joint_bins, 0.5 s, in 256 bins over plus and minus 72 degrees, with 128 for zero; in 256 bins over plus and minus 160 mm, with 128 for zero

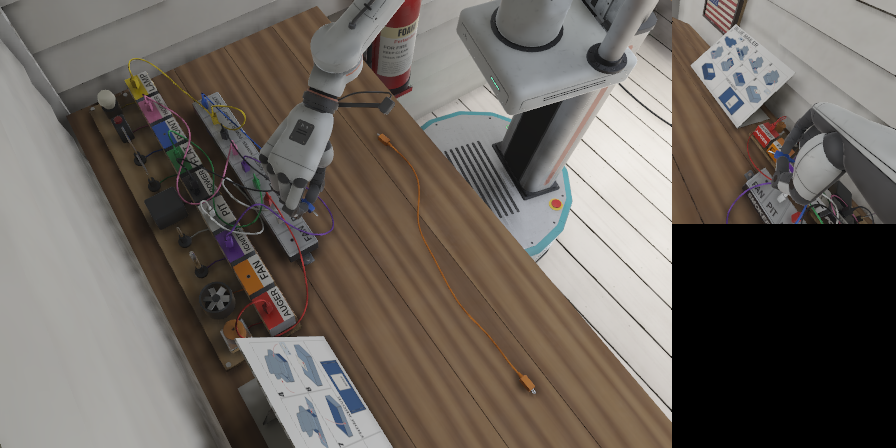R joints -16 29 99 -93 -25 93, 715 309 161, 14 22 -97, 75 62 25, 0, tips 25 51 154, 26 79 157, 9 64 89, -14 61 79, -32 59 72. Torso joints 582. Base. Camera 834 835 1119, -15 -44 -89, -94 34 0

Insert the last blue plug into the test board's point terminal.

140 141 107 125 119 98 0 128 131 126 128 127 127 128 128 128 128 128 128 128 128 128 128 128 128 128
